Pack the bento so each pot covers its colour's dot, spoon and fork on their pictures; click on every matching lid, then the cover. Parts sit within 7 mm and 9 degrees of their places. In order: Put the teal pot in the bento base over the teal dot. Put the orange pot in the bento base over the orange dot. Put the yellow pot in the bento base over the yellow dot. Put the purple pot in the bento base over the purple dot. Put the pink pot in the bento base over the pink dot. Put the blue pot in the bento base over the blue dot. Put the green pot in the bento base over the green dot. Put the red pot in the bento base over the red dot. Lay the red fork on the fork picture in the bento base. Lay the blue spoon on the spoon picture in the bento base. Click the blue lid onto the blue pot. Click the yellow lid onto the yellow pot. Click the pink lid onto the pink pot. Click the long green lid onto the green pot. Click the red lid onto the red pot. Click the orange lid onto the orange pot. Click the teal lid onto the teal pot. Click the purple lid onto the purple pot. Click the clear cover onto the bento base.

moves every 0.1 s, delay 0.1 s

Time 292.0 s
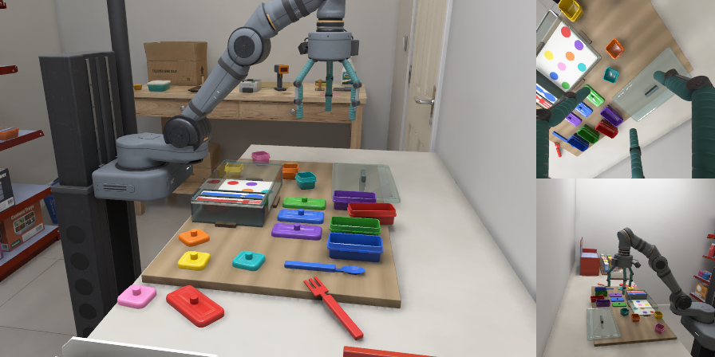C519 R530554519501600500517500599128e483514530

hold
R500499500
R500495500e500495500
R500490500e499488500
R500484500e500484500
R500480500e502482500
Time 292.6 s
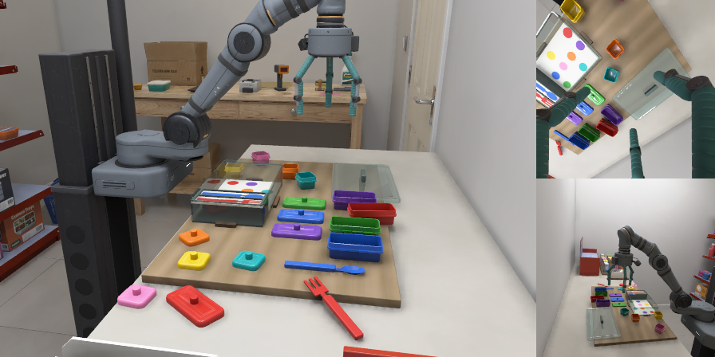C519 R530551519501600500517500599128e483511530

R501476500e504482500
R501473500e505481501
R500474500e502480501
R500476500e500478500
R500478500e499478500
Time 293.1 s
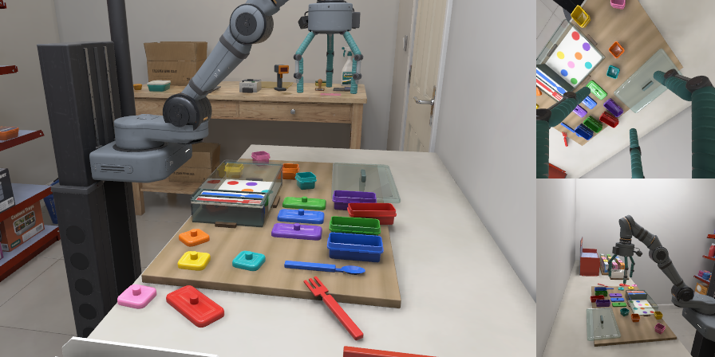C519 R530536519501600500517500599128e484499531

R501479499e499477500
R501477499e499478500
R500476500e499478500
R500477500e499477500
R500478500e499477500
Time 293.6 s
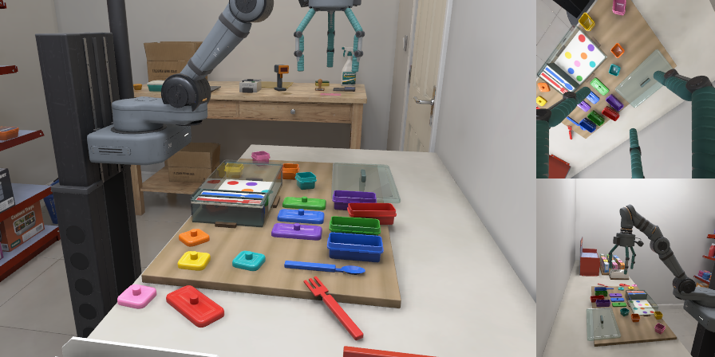C519 R530524519501600500517500599128e484486531

R501477500e499478500
R501477500e499478500
R500477500e499477500
R500477500e499477500
R501478500e499477500
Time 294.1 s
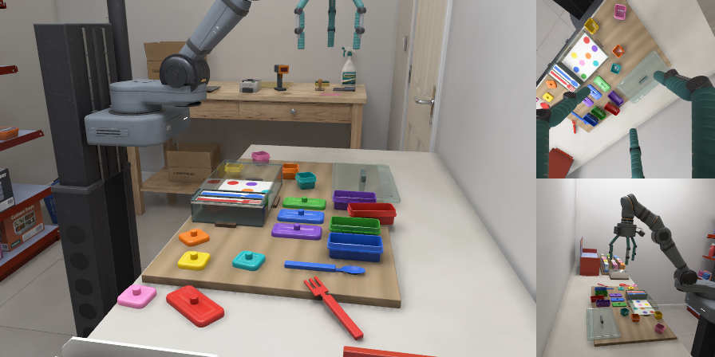C519 R530513519501600500517500599128e484476531

R501477499e499478500
R500477500e499477500
R500478500e498477500
R500481500e496475500
R501486500e494477500
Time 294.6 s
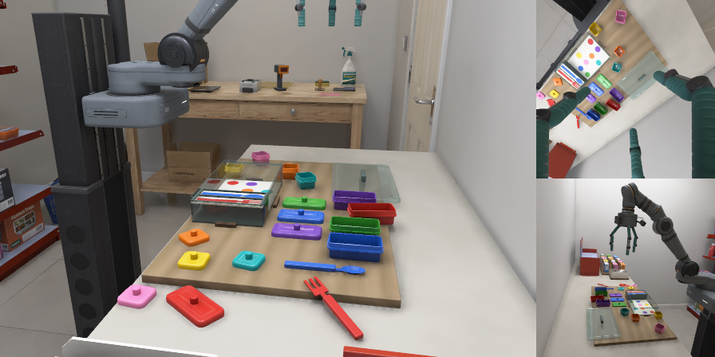C519 R530500519501600500517500599128e484461531

R501491500e496486500
hold
hold
hold
hold
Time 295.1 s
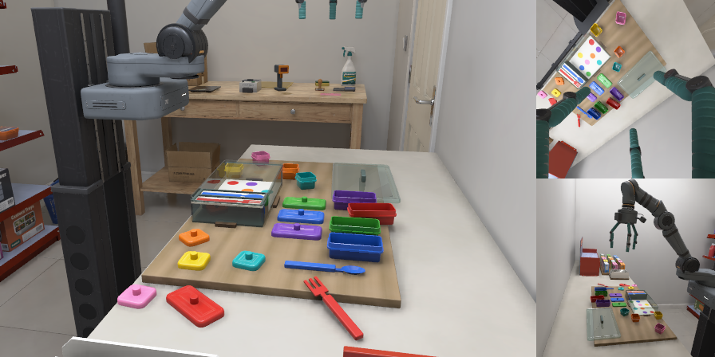C519 R531498519501600500517500599128e483457530

hold
B500494500
B500484500
B500472500
B500462499
B500453499
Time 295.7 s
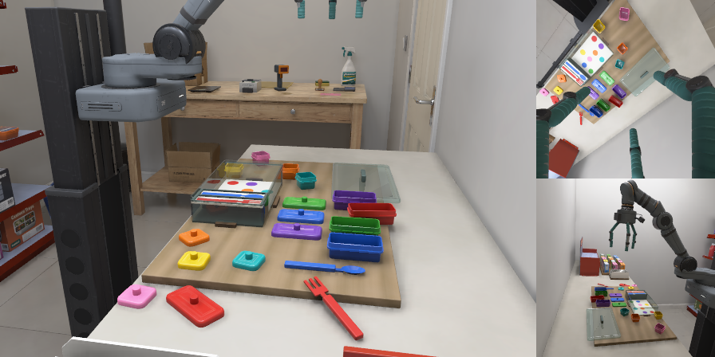C519 R529498508501600500517500599128e481457520

B500445500
B500439500
B500436499
B500435499
B501435499
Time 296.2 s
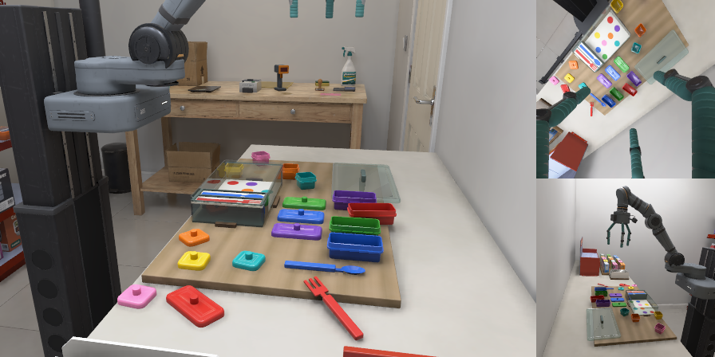C519 R523498475501600500517500599128e476457487

B501437500
B500441500
B500449499
B500457499
B500466500
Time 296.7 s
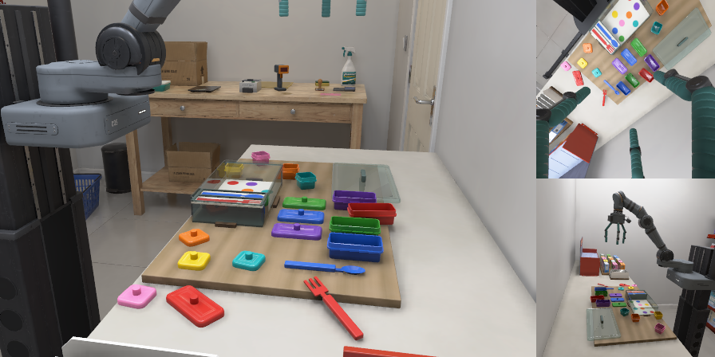C519 R518498444501600500517500598128e471457457

B500476500
B500487500
hold
hold
hold
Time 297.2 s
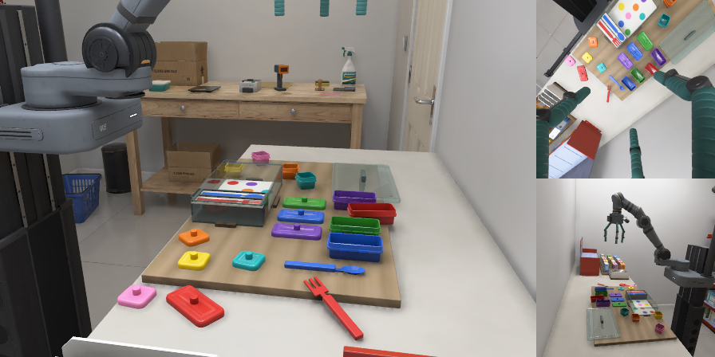C519 R517498438501600500517500598128e470457450

hold
hold
hold
hold
hold
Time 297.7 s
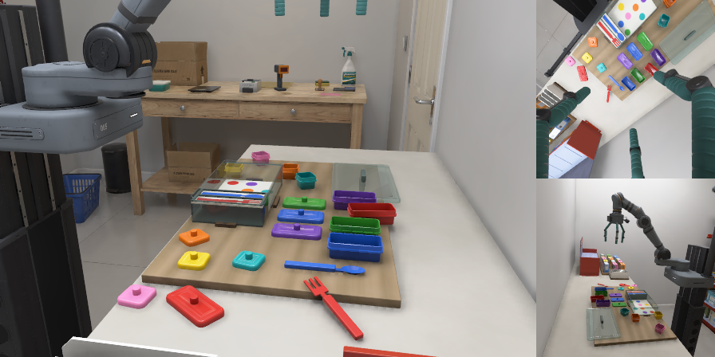C519 R517498438501600500517500598128e470457450

R500507506500499500460
R500515513500499500460
R501524522500499500460
R502531530500498499460
R503536535500498499460
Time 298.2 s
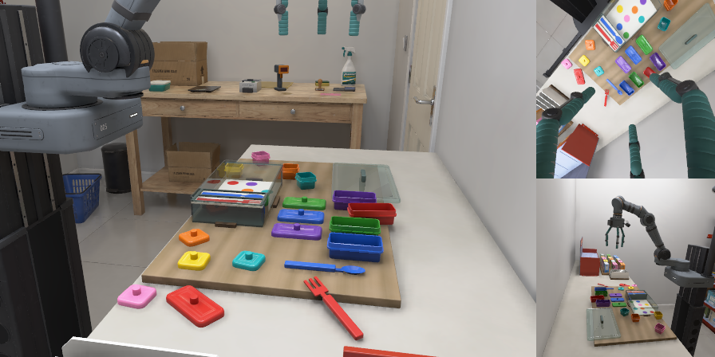C519 R518508447500600500515500599106e462451455

R502538536500498499460
R501539536500497500460
R501538536501497500460
R501539536501497500460
R501538535500497499460
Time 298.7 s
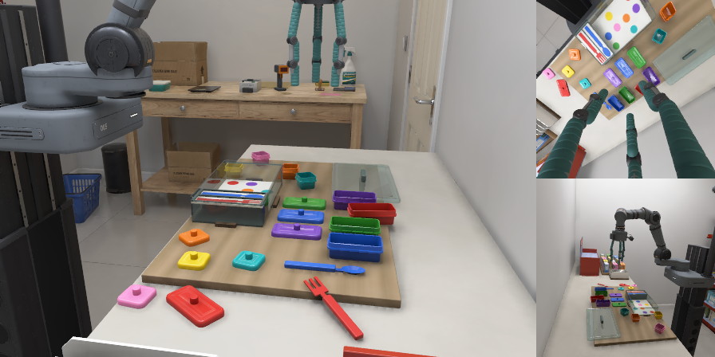C519 R518527464500600500511500599065e460450462

R502538535500497499460
R502538536500498500460
R502539535500498500460
R502539535501497499466
R501539535501497499500
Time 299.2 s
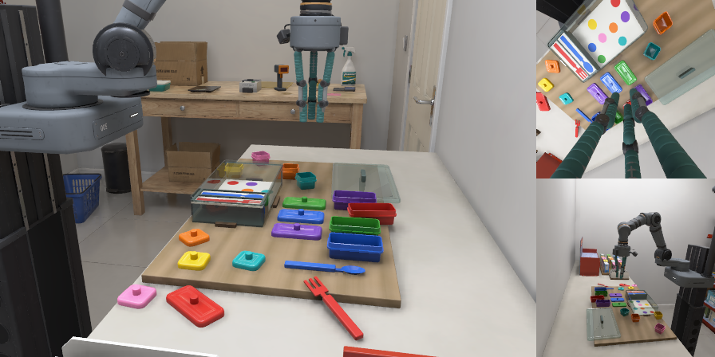C519 R519551486500600500506500600016e466453474

R501538535500497500500
R502539535500497500500
R502539535500497499500
R502537534501497499500
R501534532501497499500
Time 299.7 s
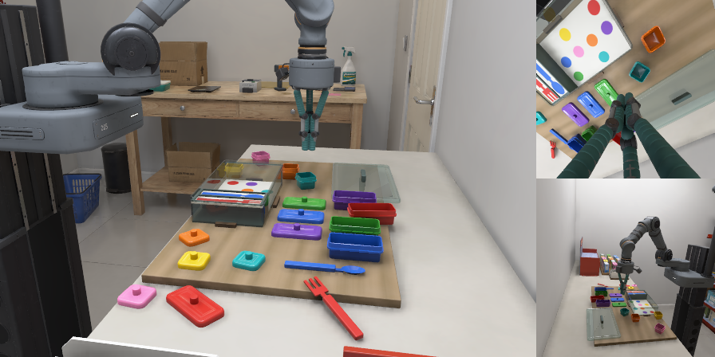C519 R519572505499600499500501600002e476463488

R501528525
R502520518
R501511511500499500500
R500506505
hold
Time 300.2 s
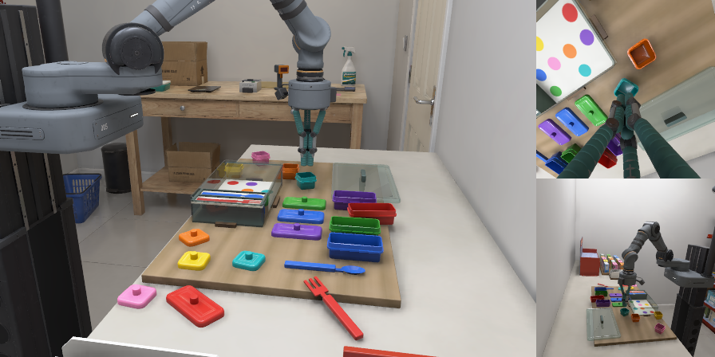C519 R519582514500600499498501600002e480469496

hold
hold
hold
hold
R501507500
R501514500
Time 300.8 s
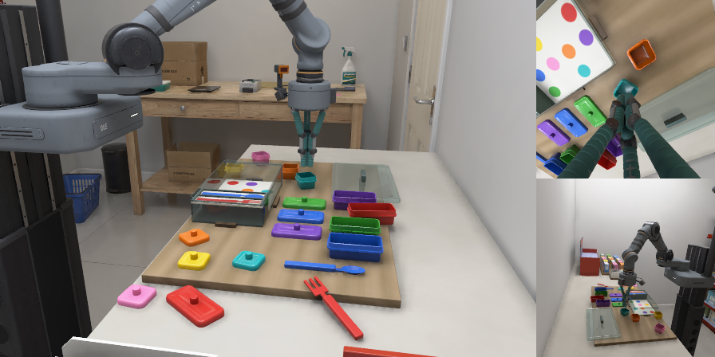C519 R519583514500600500498500600002e480469496

R501518500501501500500
R500518500
R499514500
R500509500
R500505500
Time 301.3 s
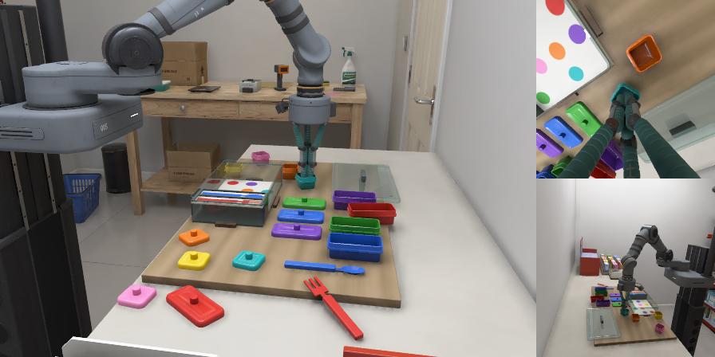C519 R519591514500600500499500600002e484474497

R500503500500500500517
hold
hold
hold
hold
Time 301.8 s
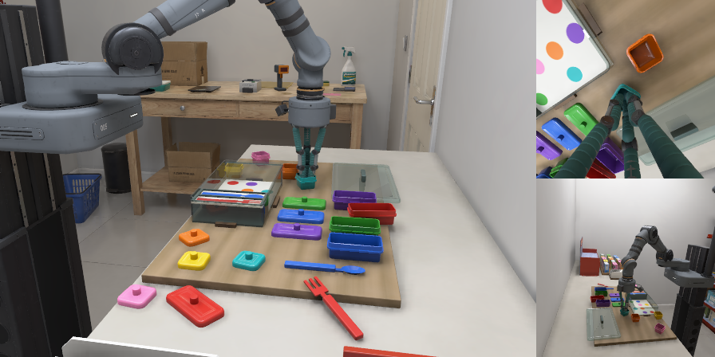C519 R519592514500600500499500600017e484475497

hold
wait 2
R500490500500502500500
R499477499500504500500
R494466497500509499500
R487461495500513500500
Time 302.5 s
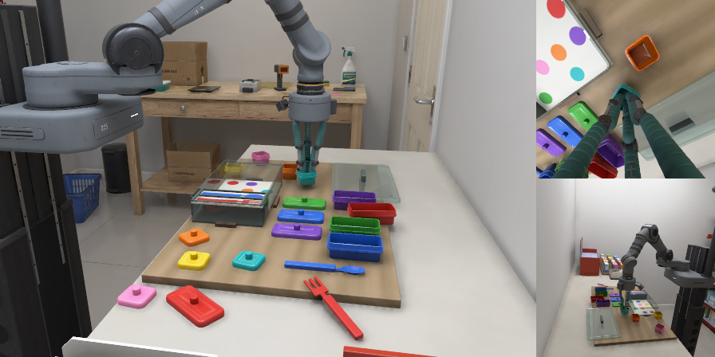C519 R519587514500600500502500600017e482472496

R476465490500516501500
R466475485499516501500
R461488483499515501500
R462498483500514500500
R470503487500511501500
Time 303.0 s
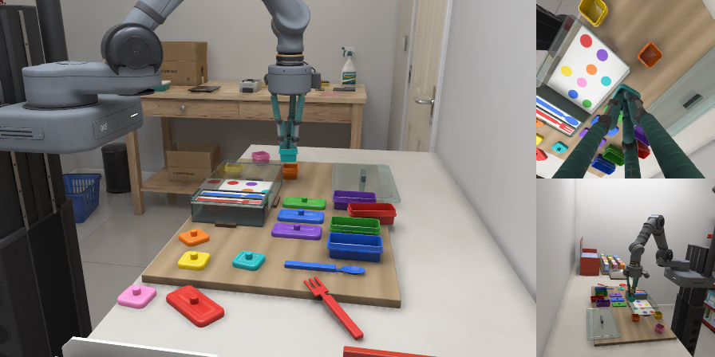C519 R503572506501600500531499595017e466455488

R478504491500508501500
R487503495499505501500
R493502497499503501500
hold
hold
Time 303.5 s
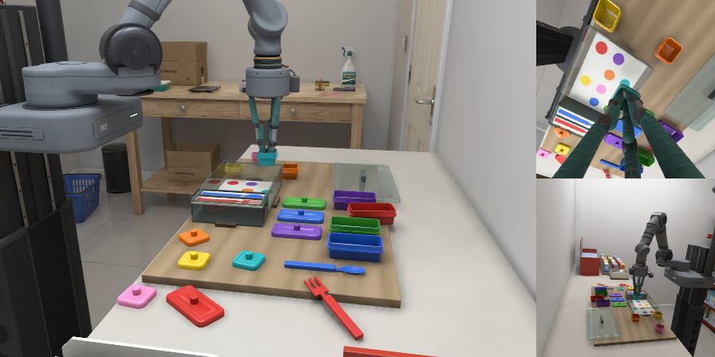C519 R495574503501600500542500591017e463453487

hold
hold
hold
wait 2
R500508500
R499516500
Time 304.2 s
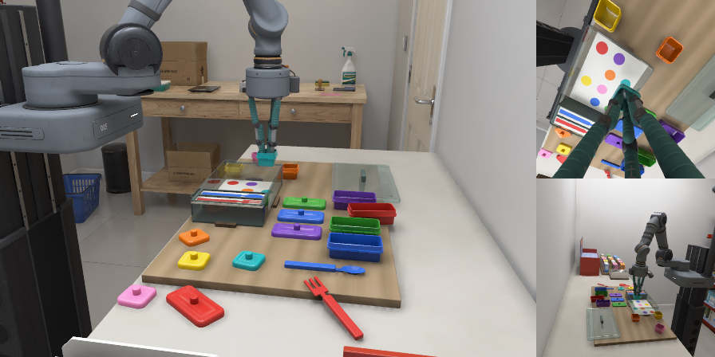C519 R495574503500600500542500591017e464454487

R499522499
R500525499
R500525500
R500523500
R500516500
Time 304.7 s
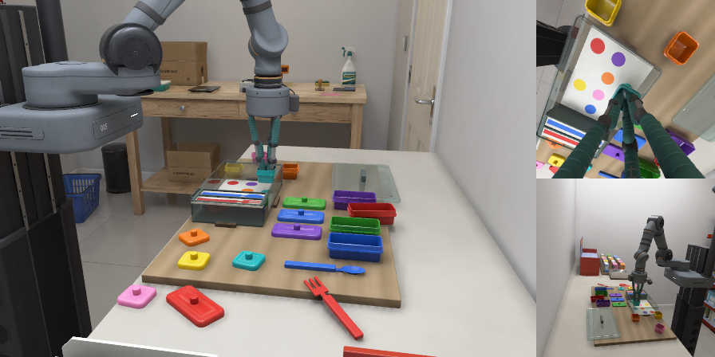C519 R495587502500600500542500591017e472461491

R500510500
R500506500
R500503500
hold
hold
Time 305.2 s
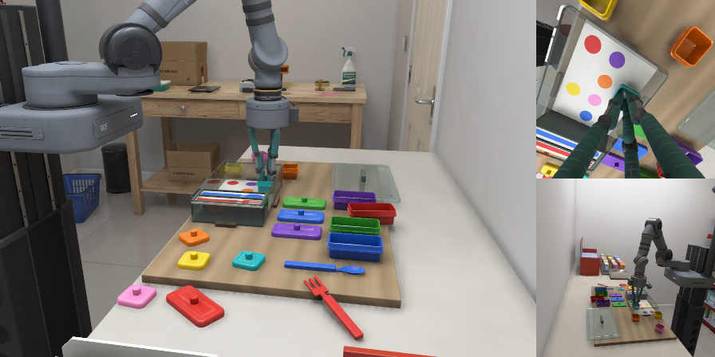C519 R495591502500600500542500591017e474463492

R500500500501500500490
R500500500500500500490
R500500500500500500491
R500500501500500500488
hold
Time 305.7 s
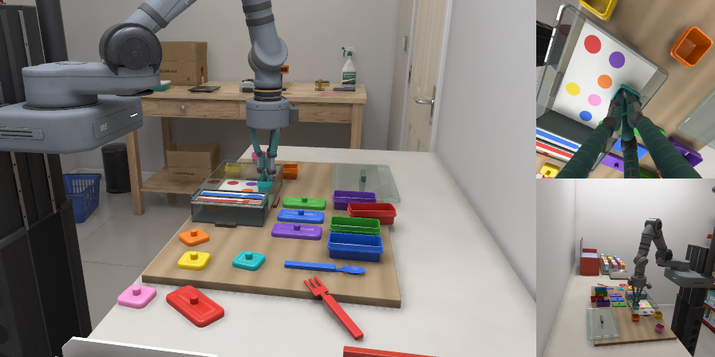C519 R495591502500600500542500591007e474463492

hold
hold
hold
R500488500
R501476502
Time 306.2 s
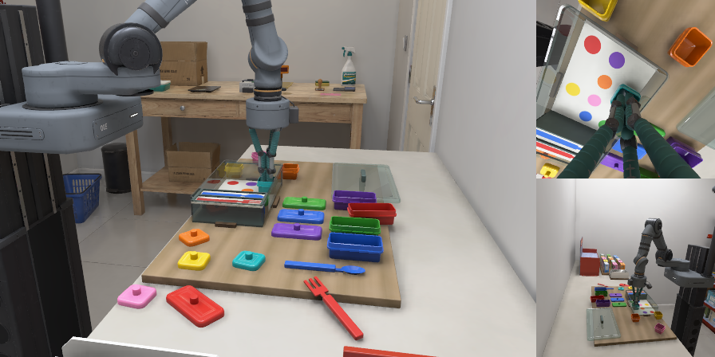C519 R495591502500600500542500591002e473462492

R506471512
R512473524500499500500
R519482536
R524492543
R525500544500499500500
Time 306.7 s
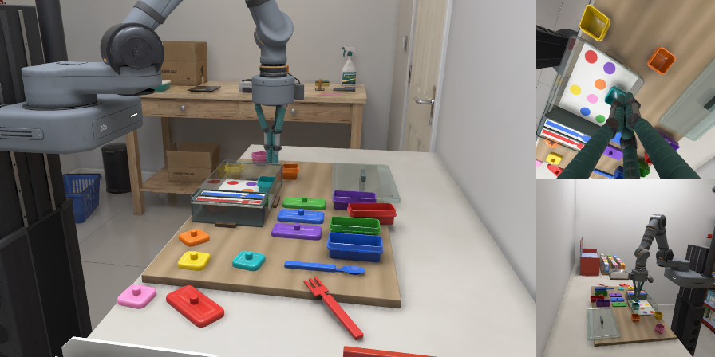C519 R500578514500600500541500591002e469459498

R523504541500499500500
R517507532
R512509522
R506508511
R503506504
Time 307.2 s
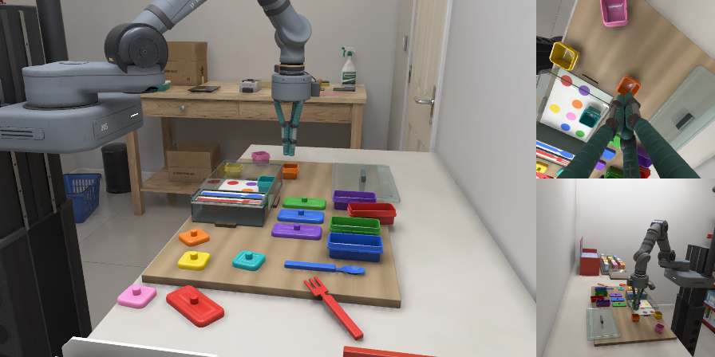C519 R510581532499600500540501592002e474467509

hold
hold
hold
hold
hold
R499507500
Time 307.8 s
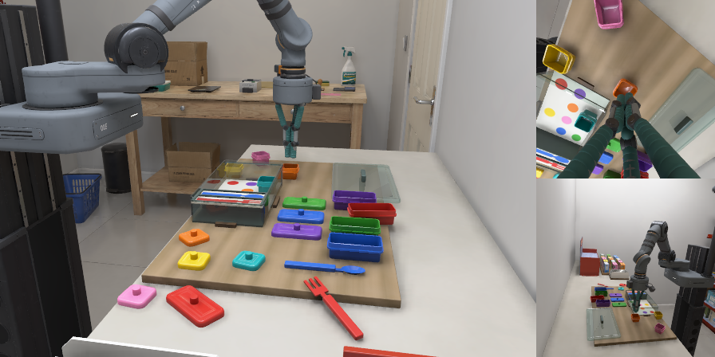C519 R510582532500600500540500591002e475467509

R499514500
R500519500
R501519500
R500515500
R500509500
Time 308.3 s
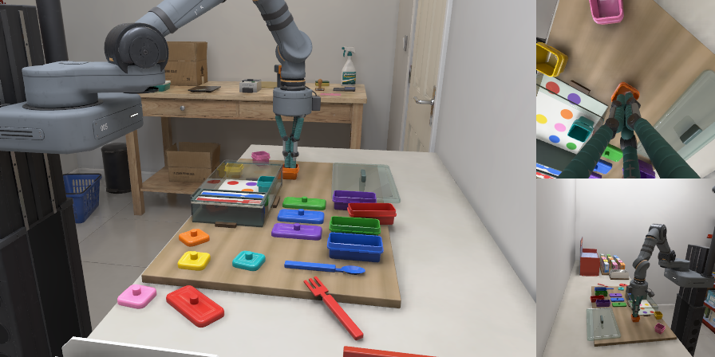C519 R510591533500600500540500591002e478473511

R500505500
R500503500500500500517
hold
hold
hold
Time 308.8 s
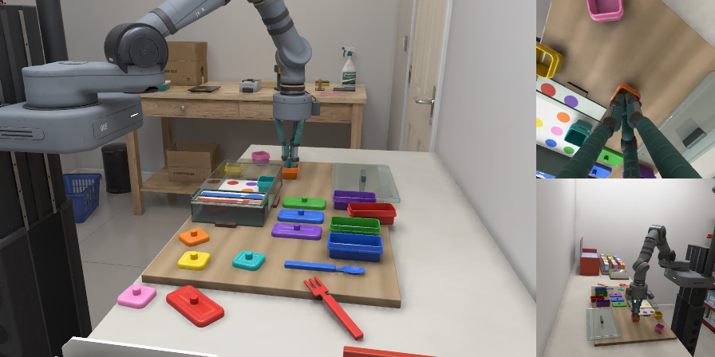C519 R510592532500600500540500591013e478473511

hold
hold
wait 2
R500489500
R499476500
R497463497
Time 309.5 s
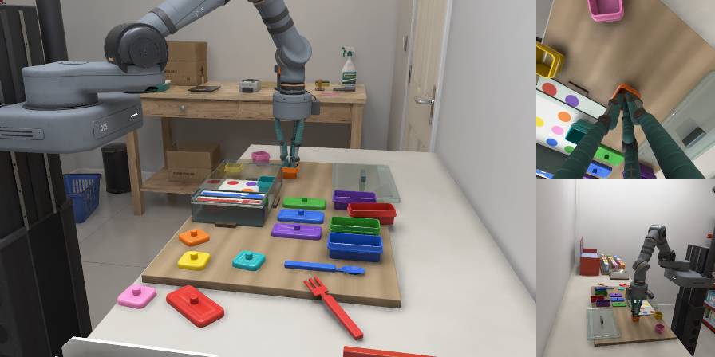C519 R510589533500600500540500591017e476470510

R492458492e480474482
R482465482
R472475472
R466487466
R463495465
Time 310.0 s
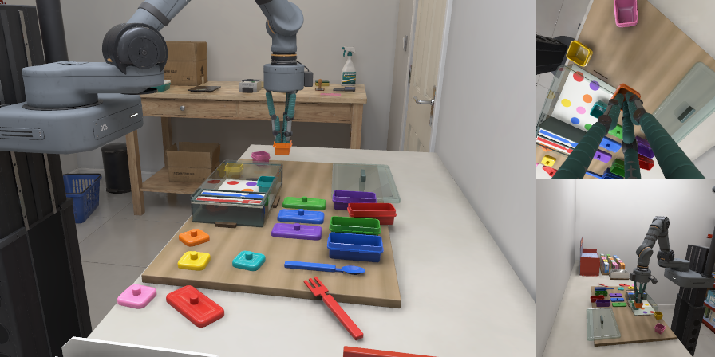C519 R501571523501600501540499592017e464456498

R464502466
R468505468
R474505475
R482504482
R489503490
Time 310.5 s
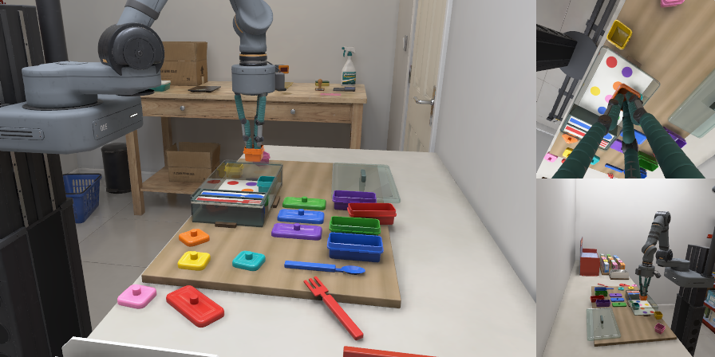C519 R484573507500600501540499592017e457450488

R494502495
R498501498
hold
R500500500
hold
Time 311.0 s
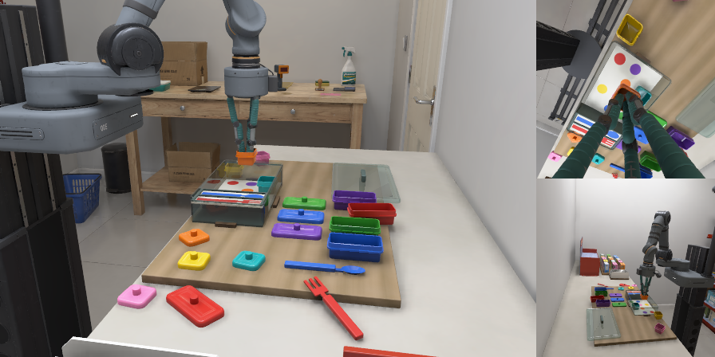C519 R482574504500600500540500592017e456450487

hold
R500500500
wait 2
R500508500
R500516500500501499500
R500522500
R500525500
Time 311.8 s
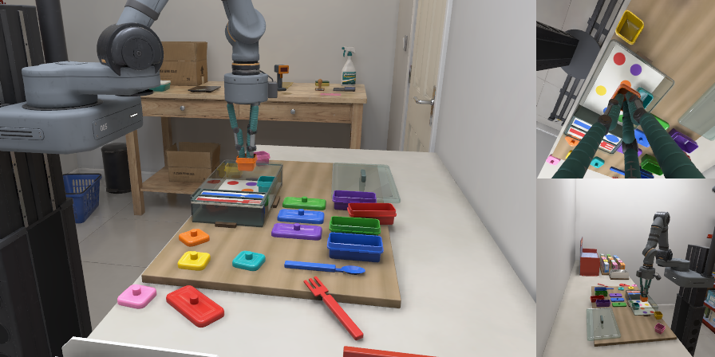C519 R482578504500600500541500591017e459452489

R500525500
R500523500
R500517500
R500511500
R500505500
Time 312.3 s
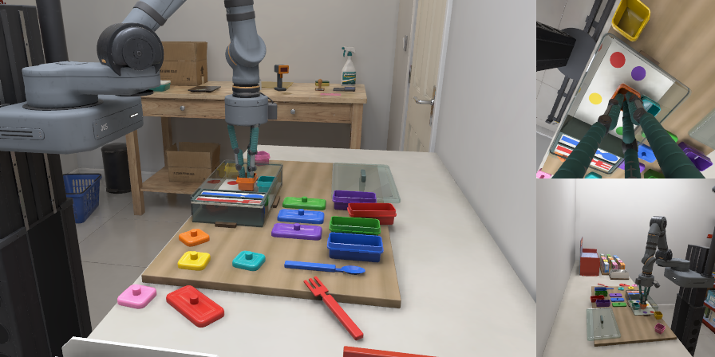C519 R482590505500600500541500591017e468459495

R500503500
hold
hold
R500500500500500500490
R500500500500500500490
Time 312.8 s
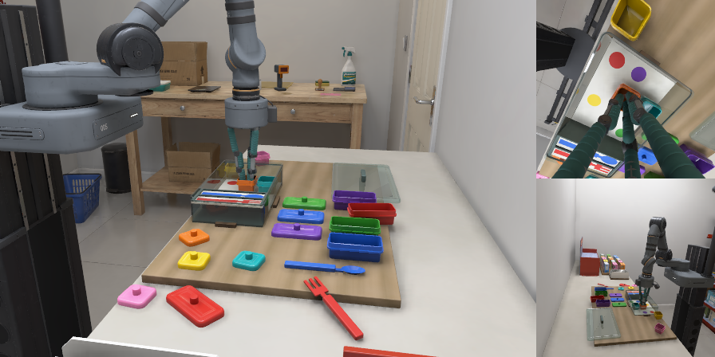C519 R482591505500600500541500591017e469461496

R500500500500500500491
R500500500500500500486
hold
hold
hold
